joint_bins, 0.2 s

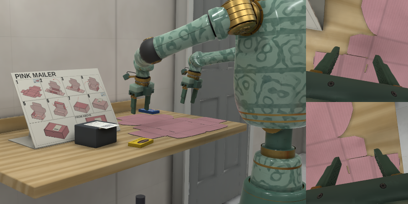R joints 70 27 -82 71 90 -82 69, 575 -164 93, 18 9 -98, 0 -100 -9, 70. L joints 70 29 -82 73 89 -80 69, 574 171 90, 20 -9 -98, 0 -100 9, 71. Torso joints 391. Base. Camera -669 1373 386, 69 -71 -15, -72 -70 1

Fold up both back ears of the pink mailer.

121 112 128 93 134 129 106 101 122 111 128 93 136 127 107 102 128 128 128 128
